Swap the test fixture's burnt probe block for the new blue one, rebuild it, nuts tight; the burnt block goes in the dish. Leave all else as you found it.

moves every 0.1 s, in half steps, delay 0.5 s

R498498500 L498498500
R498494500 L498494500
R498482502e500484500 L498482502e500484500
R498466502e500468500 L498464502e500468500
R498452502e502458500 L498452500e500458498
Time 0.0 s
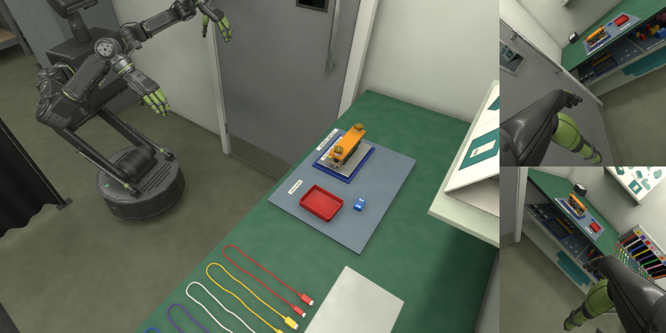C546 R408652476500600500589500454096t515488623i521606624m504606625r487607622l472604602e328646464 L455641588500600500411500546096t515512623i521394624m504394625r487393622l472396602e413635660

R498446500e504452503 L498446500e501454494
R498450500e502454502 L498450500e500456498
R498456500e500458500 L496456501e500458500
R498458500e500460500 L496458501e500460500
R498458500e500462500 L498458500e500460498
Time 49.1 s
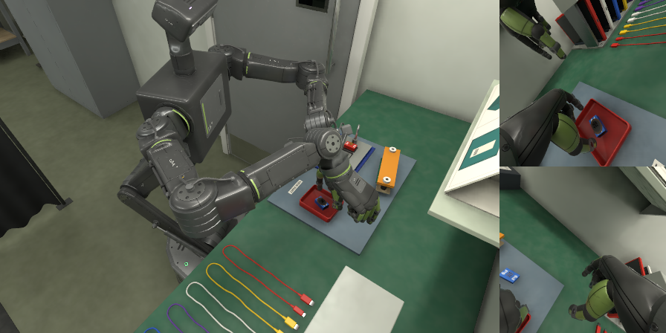C546 R555659362500600500582500443041t515508624i515585626m506544574r490540566l478539559e467615339 L549683397504600499466502594040t515492624i515415625m506457571r490460562l478460555e545639497

L528498502499536492500l500499501
L528498502499534492500
R498500502 L528498502499534492500
L528500502499536492500
R499500504 L528502502502536490500
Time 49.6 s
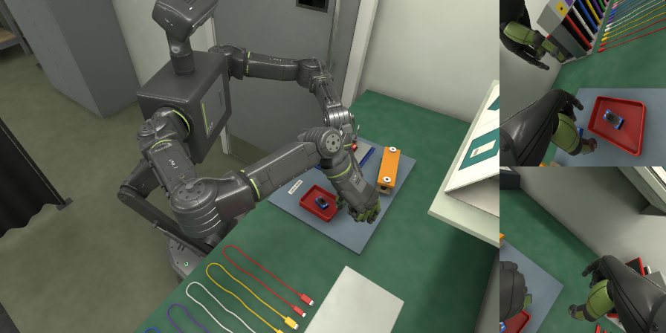C546 R555659362500600500582500443041t515508624i515585626m506544574r490540566l478539559e467615339 L557681396511599497495503600041t515492624i515415625m506456574r490460565l479462558e545638498

R499502504 L530502501502534490500
R499504504 L528504500499534492500
R498506502 L526510502499532492500
R497508504 L520518503499526494500
R497508504 L514520504499518496500
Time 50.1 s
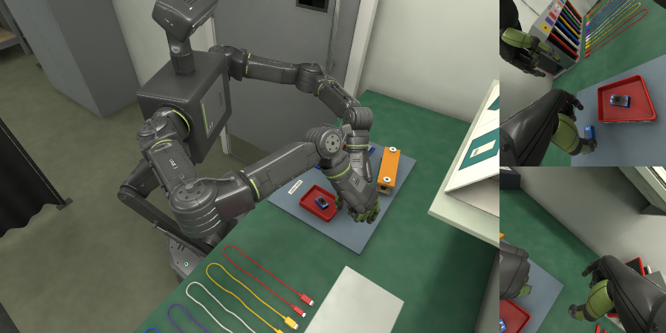C546 R555659362500600500582500443041t515508624i515585626m506544574r490540566l478539559e467615339 L566681396516598492528503596041t515492624i515415625m506456574r490460566l479461559e544640494

L506512503
R500500502 L502502502500502498500
hold
L497496504
hold
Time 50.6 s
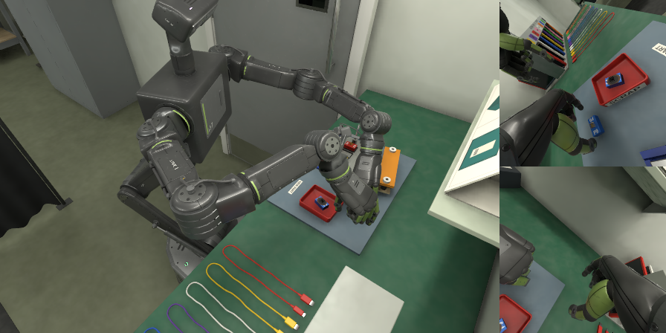C546 R555661363500600500582500443041t515508624i515585626m506544574r490540566l478539559e467616339 L573685395519597487554501584041t515492624i515415625m506456574r490460566l479461559e541642485

hold
L498510502t500495500i500505500
L497522504
L497528504t500495500i500505500
L497526504t500496500i500505500
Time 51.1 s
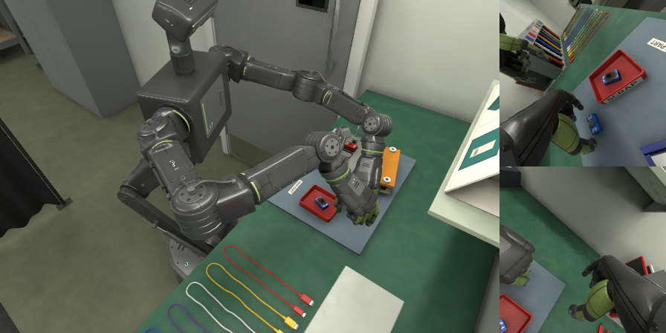C546 R555662363500600500582500443041t515508624i515585626m506544574r490540566l478539559e467616339 L573686396520597487555500583041t515492624i515415625m506456574r490460566l479461559e541642484

L498514502t500496500i500505500
Li500505500
Lt500496500i500505500
L497498504t500496500i500505500
Lt500496500i500505500
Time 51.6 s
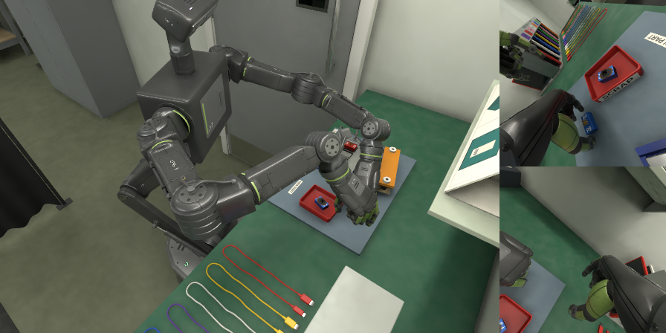C546 R555662363500600500582500443041t515508624i515585626m506544574r490540566l478539559e467616339 L573692396520597487555500583033t515487624i515421625m506456574r490460566l479461559e540646484

Lt500496500i500505500
Lt501500500i500501500
Lt500495499i500506499m500500499r500500499
Lt501489498i501511497m500500497r500500497l500500498
Lt501486497i502514496l501500497
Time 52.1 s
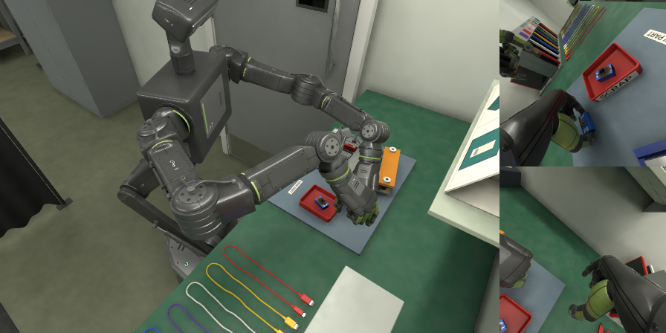C546 R555662363500600500582500443041t515508624i515585626m506544574r490540566l478539559e467616339 L573693396520597487555500583025t515482624i515428625m506456574r490460566l479461559e540646484

Lm500500497r500500497
Lt501485497i502514497m500500497r500500497l501499497
R497496504t500497500i500503500 L500494502i501514497m500500497r500500497
R498490502 L500480502m500500497r500500497l500500498
R499484504 L497462504m500500497r500500497l500500498e504478503
R506480511502500498500 L498438514500492500500e513468522
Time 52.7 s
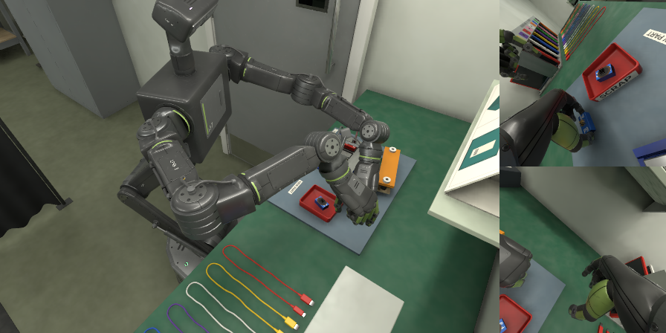C546 R555662363500600500582500443041t515508624i515585626m506544574r490540566l478539559e467616339 L573693396520597487555500583022t515480624i516430625m506456571r490460563l479461557e540646484

R515480521505498497500 L498424524498482502500m500500497r500499498l500499498e520466538
R522492530507496497500 L500444536498474502500
R528504537509496495500 L501472547498468502500
R534516540511496494500 L500490549497464504500m500499498r499499499l500499499
R534518538511496494500 L498496548497462504500
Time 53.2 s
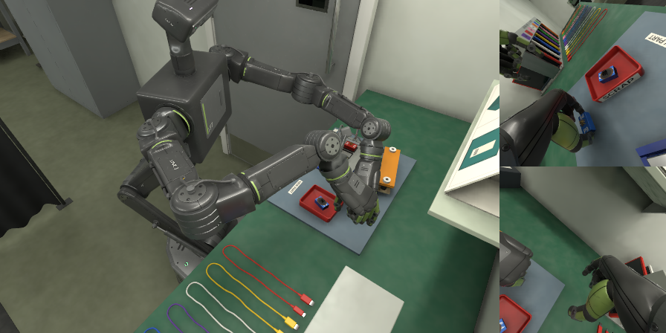C546 R555661363500600500582500443045t515506624i515588626m506544574r490540566l478539559e467616339 L573689396520597487555500583022t515480624i515430625m506456567r490460559l479460554e541644484

R532518538511496494500 L498498548497462504500
R532516540511496492500 L498498548497464504500t500485498r500499499l500499499
R532516540511496492500 L500498549497464504500
R532518540511496494500 L501498547497462504500e500486549
R532518540509496493500e525514518 L501498547497462504500e496490548
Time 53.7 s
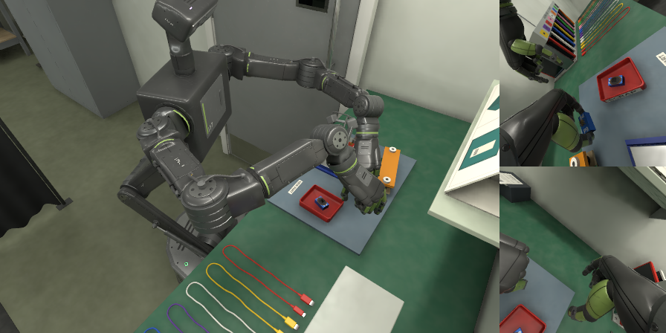C546 R563661372504600509584501446046t515505624i515588626m506544574r490540566l478539559e474617343 L574677407522597491529502596022t515480624i515430625m506456563r490459557l478459552e546639505

R530518537509496493500e525510518 L498496548497464504500e495496546
R532514538511496494500 L500496549497464504500e493496541
R530522537511496494500 L500500549499462504500e494496538
R532518538511496492500 L501498547497462504500
R532518538511496494500 L499498546497462504500
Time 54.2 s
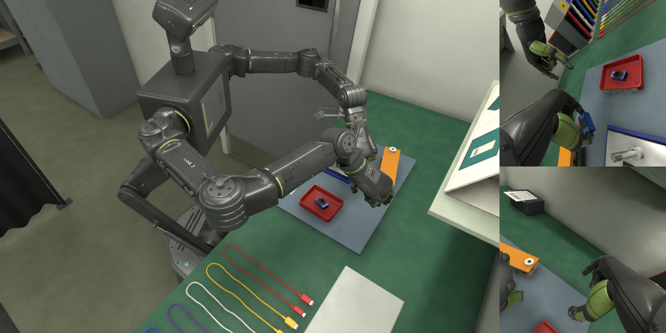C546 R572666381509598518586501449046t515505624i515588626m506544574r490540566l478539559e480621346 L574677418521598496497505600022t515480624i515430625m506455563r490458556l478458551e546637518

R532514538511496494500 L499496546497462504500
R530518539511496494500 L499498546497464504500
R532520538509498491500 L501500547500464502500
R533524536509498491500 L501502545500464502500
R527538533509496493500 L500514540497468504500
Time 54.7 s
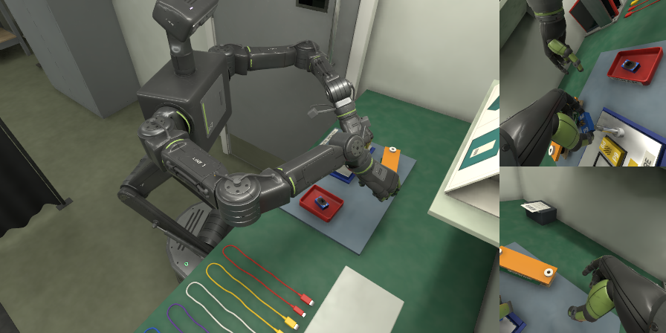C546 R581672392514595529588501453046t515505624i515588626m506544574r490540566l478539559e486626351 L574678432519598500463507593022t514480625i515430625m506455563r490458556l478458551e545636530

R522552528509496495500 L498528536497472504500
R514550516 L498532522500482502500
R505538507502500498500 L499526508
R500518502 L498514502502498500500
hold
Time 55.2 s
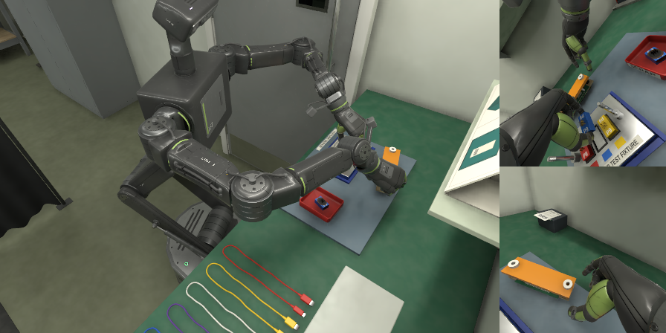C546 R592678404519590539590500456046t515505624i515588626m506544574r490540566l478539559e494633359 L575678446515599504431507572022t514480625i515430625m506455563r490458556l478458551e542638539

L496498497
R496498499
L498498500
hold
R498498498 L498498500
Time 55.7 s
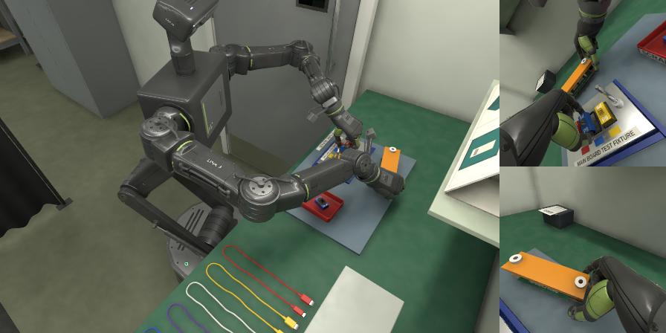C546 R595689407520588542591500458046t515505624i515588626m506544574r490540566l478539559e495639362 L575685450512599505423506563022t514480625i515430625m506455563r490458556l478458551e541641540

R497498495 L498498498
hold
hold
hold
L496502497500498498500
L495506495500496498500
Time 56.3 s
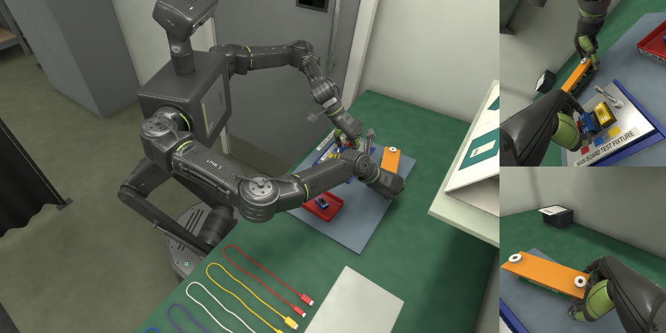C546 R595689407520588542591500458046t515505624i515588626m506544574r490540566l478539559e495639361 L575685450512599505423506563022t514480625i515430625m506455563r490458556l478458551e541641540

L496506497
L498504500
L497500504e500494502
L497498508
L497498504506500499500
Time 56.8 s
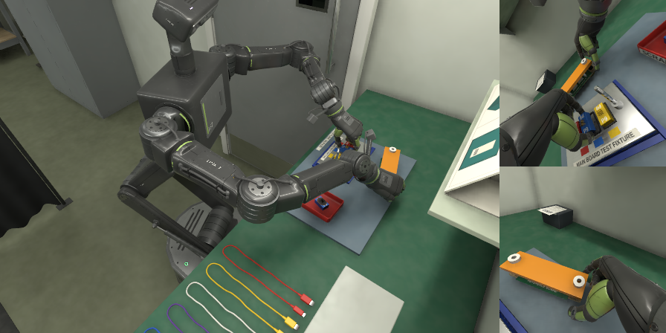C546 R595689406520588542591500458046t515505624i515588626m506544574r490540566l478539559e495639361 L575686449513599506422507563022t514480625i515430625m506455563r490458556l478458551e541641539

L496502499512500498500
L496504497517500497500
L499504496519500497500
L499502496514500498500
L499502496508500499500
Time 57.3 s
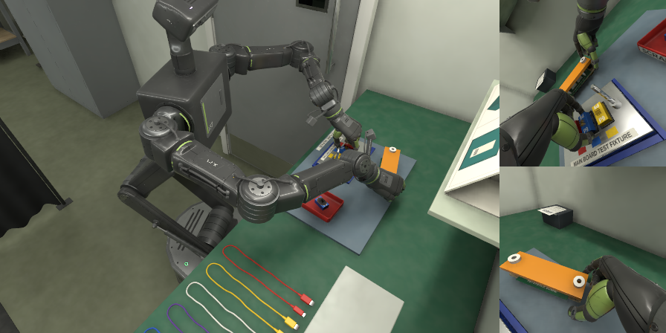C546 R595689406520588542591500458046t515505624i515588626m506544574r490540566l478539559e495639361 L574687450513599506422507562022t515479625i515430625m506455563r490458556l478458551e541641539

L498500498504500499500
hold
L498500500
hold
Lt501489498i501511498r500499500
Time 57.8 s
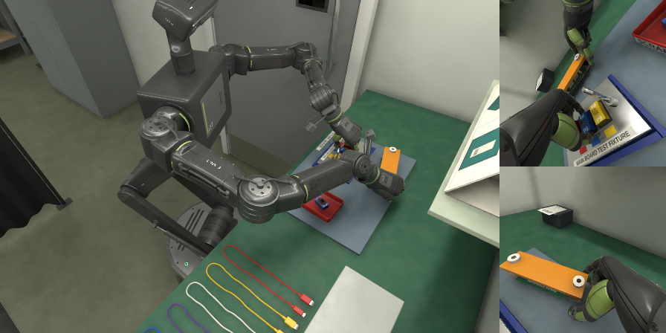C546 R595689406520588542591500458046t515505624i515588626m506544574r490540566l478539559e495639361 L574688449515597519422500563022t515479625i515430625m506455563r490458556l478458551e543639533

Lt500496499i500504499
L498500500502500498500t500501500i500499500r500501500
Lt500503500i500497500r500501500
L498496500t500505500i500495500
L498482500t501516500i501482500m500501505r500501504l500502503
L500464500496500501500t501514500m500501506l500501503
L510442500491498505500t501509500i501489500m500500507r500501507l501502506
L525432498487496508500i500498500m500500506l501501503
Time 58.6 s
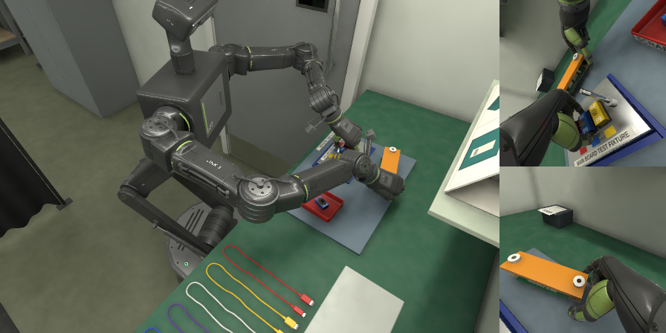C546 R595689406520588542591500458046t515505624i515588626m506544574r490540566l478539559e495639361 L574688449516596521422499562023t514480624i514429625m506455563r490458556l478458551e544639531

L541446496480492513500m500500505r500500504
L553472496475490516500r500500502l500500502e499494508
L559490497471490518500m500500502r500500502
L561494498469490515500r500500502
L561496498471490516500l500500502
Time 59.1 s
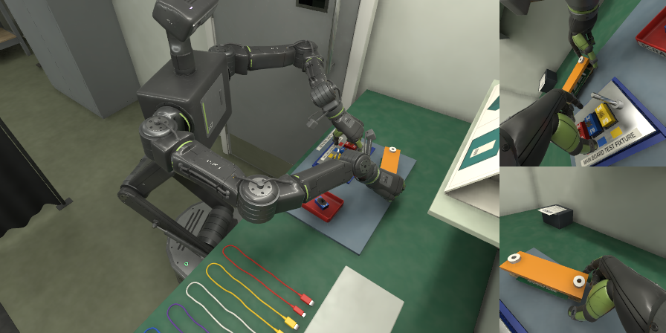C546 R595689406520588542591500458046t515505624i515588626m506544574r490540566l478539559e495639361 L575681449514597519422500562047t515495625i515411625m506456568r490460561l478459554e544637532

L559500497471490518500
L558500495471490518500
L558502495471488516500l501501501
L558508495471488516500
L553520496471490516500
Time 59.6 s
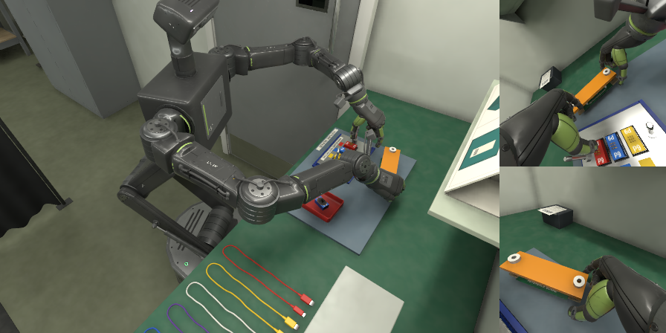C546 R595689406520588542591500458046t515505624i515588626m506544574r490540566l478539559e495639361 L590674447499600496416502555046t515495625i515412626m506456574r490460565l478460558e543636534

L539540496478494511500
L522554500489496506500e497528479
L508550499496498501500e496520487
L500534498
L496520499
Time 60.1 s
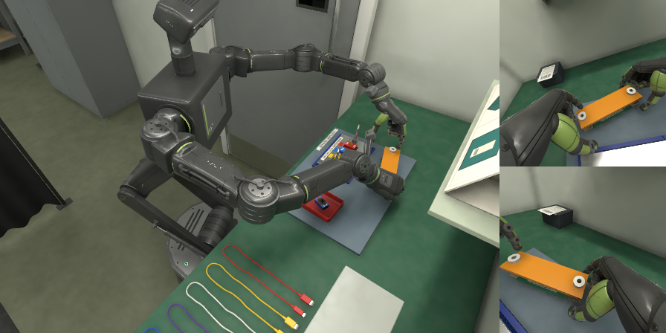C546 R595689406520588542591500458046t515505624i515588626m506544574r490540566l478539559e495639361 L607675444483592465411500545046t515495625i515412626m506456574r490460566l479461560e544644529

hold
hold
hold
L498498500
hold
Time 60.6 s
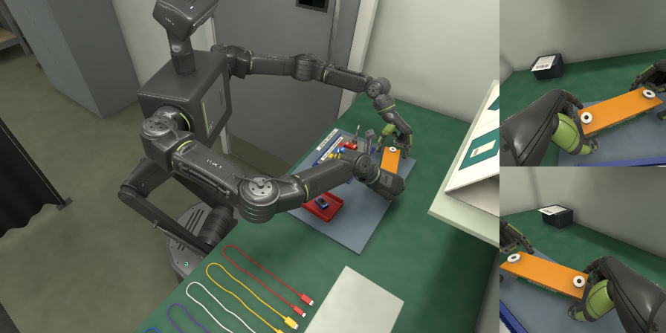C546 R595689406520588542591500458046t515505624i515588626m506544574r490540566l478539559e495639361 L612687444480588458410500543046t515495625i515412626m506456574r490460566l479461560e543649526

R498500500t500512500i500489500 L496502499t500489500i500511500
R498506500 L498508500
R498512500t500511500i500489500 L498512502t500490500i500511500
R498512498t500509500i500493500 L498514502t500491500i500507500
R496508497t500507500i500495500 L498510502t500492500i500506500
R496504499t500497500 Lt500497500i500503500
Rt500501499i500494499 L498498498t500500499i500505499r500500499l500500499
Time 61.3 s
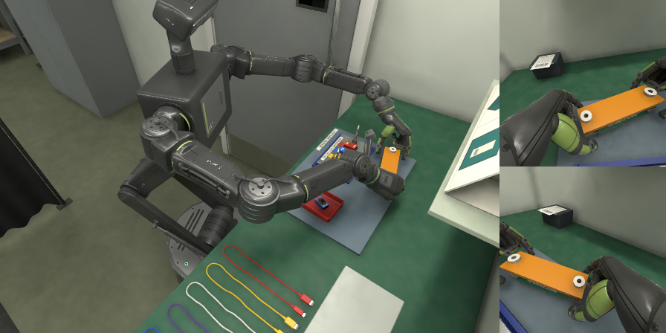C546 R595689406520588542591500458043t515507625i515586626m506544574r490540566l478539559e495639361 L612688444480588458410500543044t515494625i515414626m506456574r490460566l479461560e543649526

Rt500507499i501488498m500500497r500500497l501500498 Lt500494499i501511498m500500497r500500497l500500498
Rt501513498i501485497 Lt501489498i502514497l501500497
Rt501513498m500500497r500500497l501500497 Lt501488498i501512497m500500497r500500497
Rt501515497i502485497m500500497r500500497l501500497 Lt501485497i501515497m500500497r500500497l501500497
Rm500500497 Lt501485497i501514497m500500497r500500497
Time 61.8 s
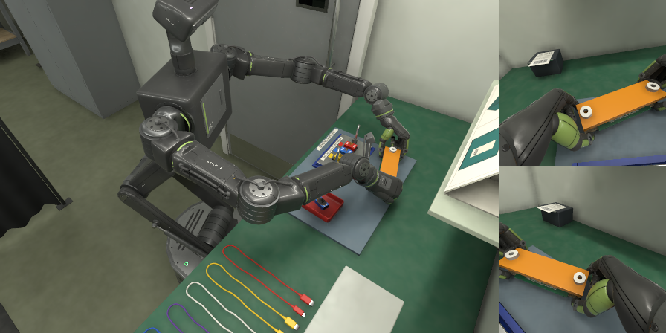C546 R595692406520588542591500458025t515520625i515575626m506544574r490540566l478539559e495640361 L612691444480588458410500543025t515481625i515426626m506456574r490460566l479461560e543651526

Rt501515497m500500497r500500497l500500498 Lm500500497r500500497l500500497
Rm500500497r500500497l500500498 Li502515497m500500497r500500497
hold
Rm500500497r500501497l500501498 Lm500500497r500499497l500499498
hold
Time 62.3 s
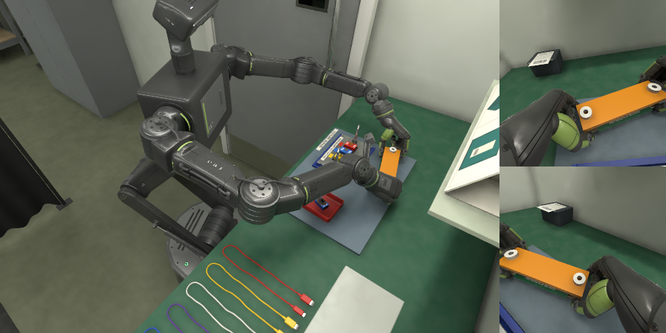C546 R595692406520588542591500458023t515519624i515571625m506544570r490540562l479539556e495640361 L613691444480588458410500543023t515481624i515429625m506456570r490460562l480461556e543651526

Lm500500497
Rm500501498r500501499l500501499
R498492500 L496492499m500499498r499499499l500499499
R498484500 L498484500
R498470500r499501499l500501499 L498470500
R496456499 L496456499
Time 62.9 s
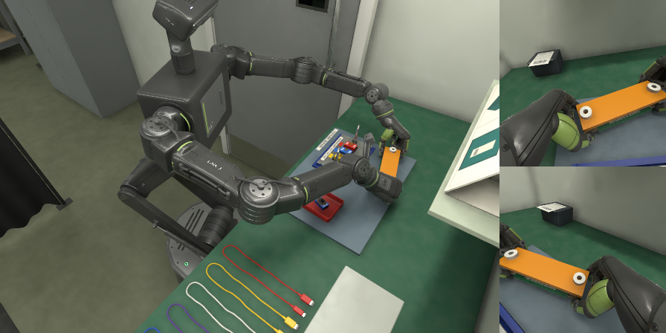C546 R595692406520588542591500458023t515520624i516571626m506544565r490541557l479540552e495640361 L613691444480588458410500543023t515481624i515429625m506456565r491459557l479460552e543651526

R496438501 L496440501r500498499l500499499
R496424501 L496422501
R487418508500502500500 L491416505500502500500
R473420518500506500500 L480420513500506500500e504462515
R454438533500510500500 L468438525500508500500
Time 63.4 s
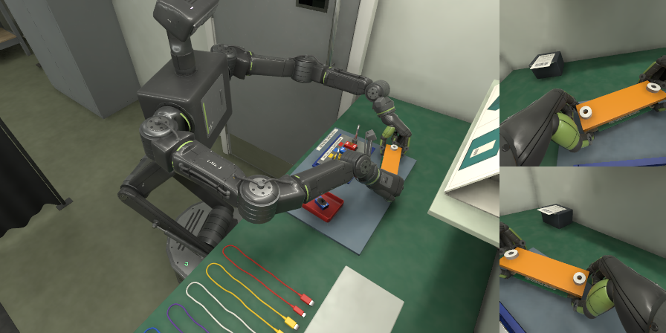C546 R595688406520588542591500458023t515520624i516571626m506545563r490542556l478542551e495639361 L613687444480588458410500543024t515481624i515429625m506455562r490459556l478459551e543650526

R437462549500512500500 L454460537500512500500
R426480557500514500500 L446480546500516502500
R421492560500516500500 L444492548500518502500
R421500560500516500500 L442498545500518500500
R423500561502516500500 L444496546500516500500
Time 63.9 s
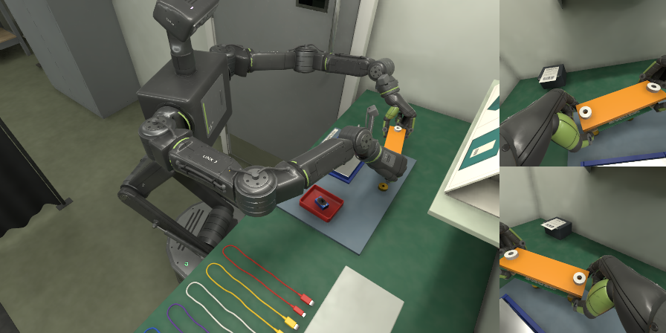C546 R591668409521588542589500454023t515520624i516571626m506545563r490542556l478542551e494629359 L610668446479588458411500545024t515481624i515429626m506455562r490457555l478458550e544641529

R431502554502514500500 L449500540500514502500
R445506542500510502500 L461504530500512502500
R463512527500506502500 L475512518500508500500
R482518511 L487518508500504500500
R491516503 L494514501
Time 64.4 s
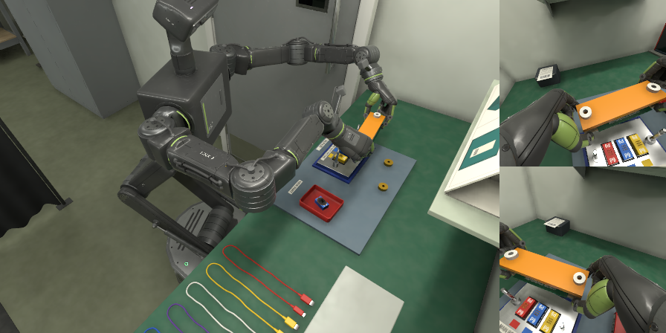C546 R570665426529588538580499441023t515520624i516571626m506545563r490542556l478542551e494624359 L594664460473588462419500559024t515481624i515429625m506455562r490457555l478458550e537642547

R496506499
hold
hold
hold
hold
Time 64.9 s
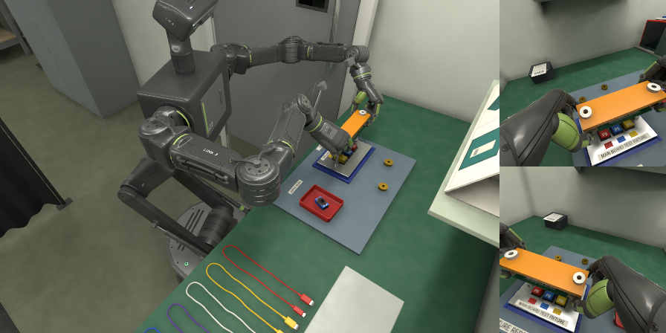C546 R562668433530588536577500436023t515520624i516571626m506545563r490542556l478542551e496625362 L588668465470588464423500564024t515481624i515429625m506455562r490457555l478458550e534644553

R498500500 L498500500
L498502500
R498502500 L496504499
R498504500 L496502499
L496500499
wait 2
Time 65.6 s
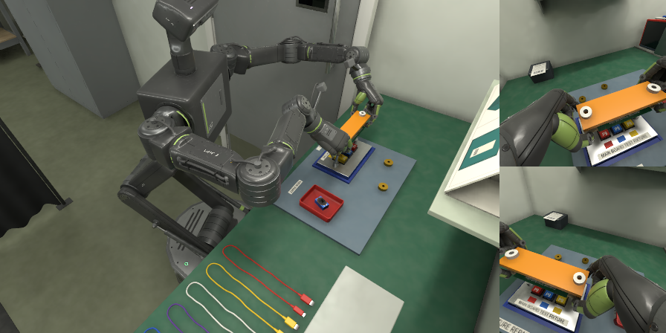C546 R562669433530588536577500436023t515520624i516571626m506545563r490542556l478542551e496625362 L588668465470588464423500564024t515481624i515429626m506455562r490457555l478458550e534644553

hold
hold
R496498497
L496496497
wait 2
R498504500 L496502497
R498510500 L496508497
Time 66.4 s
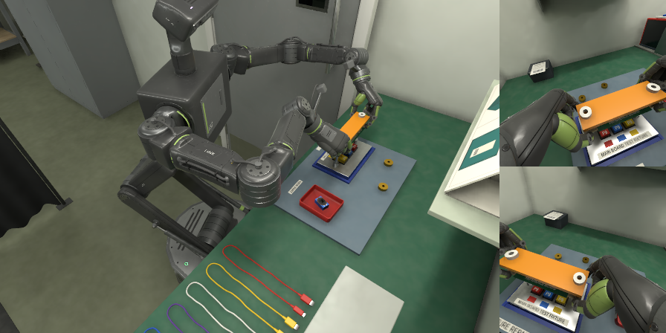C546 R562670433530588536577500437023t515520624i516571626m506545563r490542556l478542551e496626362 L588670465470588464423500564024t515481624i515429625m506455562r490457555l478458550e533645554

R498512500 L496512497e500500500
R498510500 L498512498
R498508500 L498508500
R498504500 L496506499
hold
R496498499
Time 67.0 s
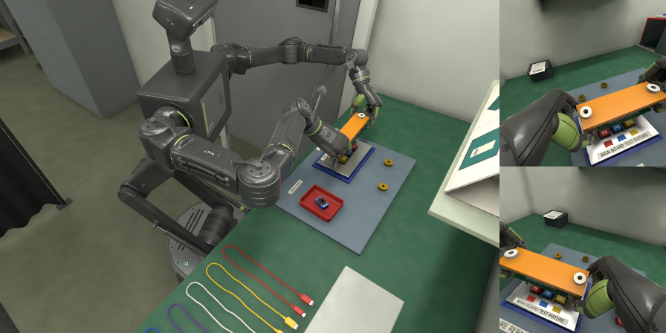C546 R562672433530588536577500436023t515520624i516571626m506545563r490542556l478542551e496627362 L588671465470588464423500564024t515481624i515429625m506455562r490457555l478458550e533645554

Rt502514497i501484496r500501500
hold
hold
R498500498 L498500498
R498504498500502500500 L496502497
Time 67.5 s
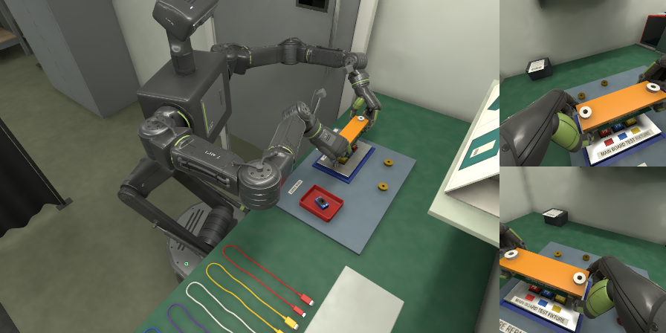C546 R562674433530588536577500437023t515520624i516571626m506545563r490542556l478542551e496628362 L588673465470588464423500564024t515481624i515429625m506455562r490457555l478458550e533645554

R498506500 L496506499
R496508499 L496508499
hold
hold
hold
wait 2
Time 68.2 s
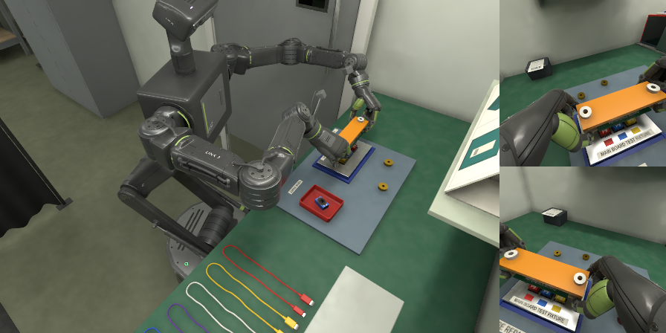C546 R562675433530588536577500436024t515519624i514571625m506545563r490543556l478542551e497629363 L588675465470588464423500564023t515481624i515429626m506455562r490457555l478458550e533646554

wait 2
R498502500 L498504500
R498512500 L498514500
R498524500 L498524498
R498530500 L498530498
R498530500 L498528500
R498524500 L496524499
R496514499 L496514499
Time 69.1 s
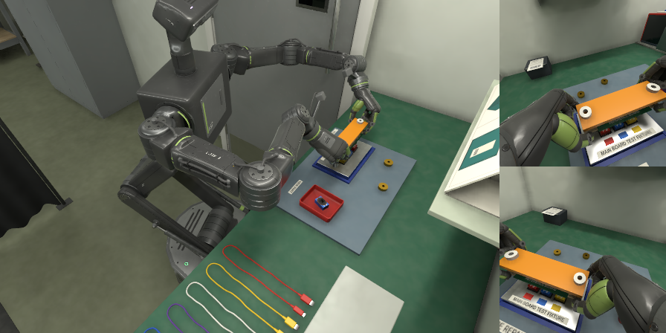C546 R562677433530588536577500436024t515519624i514571625m506545563r490543556l478542551e497629363 L588676465470588464423500564023t515481624i515429626m506455562r490457555l478458550e533646554

R496506497 L496506499
hold
R498498500
hold
hold
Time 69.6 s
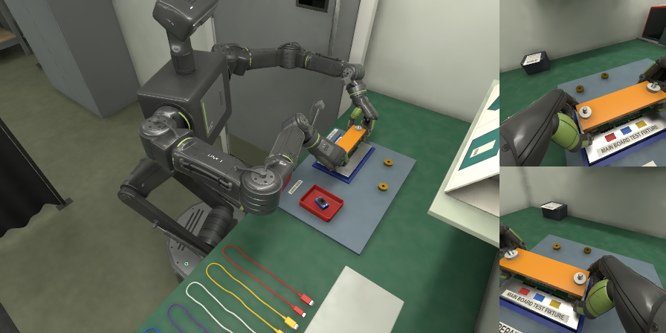C546 R562685433530588536577500436024t515519624i514571625m506545563r490543556l478542551e497634363 L588685465470588464423500564023t515480624i515429626m506455562r490457555l478458550e532650554

R498498500500500498500t501511499i502489498 L498498498502500498500t502490498i502512497
R498498498502500498500t501504500i501496500 Lt500496500i500504500
R496498497502500498500t500499500i500501500 Lt500501500i500499500
Rt500497500i499503500 Lt500503500i500496500
Rt500495500i499505500 Lt500504500i500495500
R498494500t500488500i500513500m500499505r500498503l501498502 L496494499t500511500i500486500m500501505r500502504l500502504
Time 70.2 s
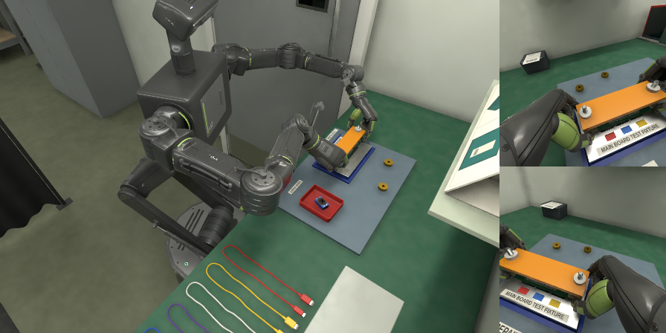C546 R562685433530588536577500436024t515519624i514571625m506545563r490543556l478542551e497635363 L588685465470588464423500564023t515481624i515429626m506455562r490457555l478458550e532650554

R498480500t501493500i501511500m500498507r500497504l500499503 L496480499t500508500i500489500m500501506l500501503
R498462500498500502500i501507500m500498508r500499505l500499504 L498460500498500500500t500505500i500493500m500499507r500502507l501502506
R498432498m500500506r500500503l500499503 L500430498i500499500m500500506r500500504l501501502
R503410496498496502500m500501504r500500502l501498504 L501408496m500500505r500500503l501502503e516462490
R516414488493488503500m500501503r500500502 L506414485505504495500m500501504r500500502l501501503
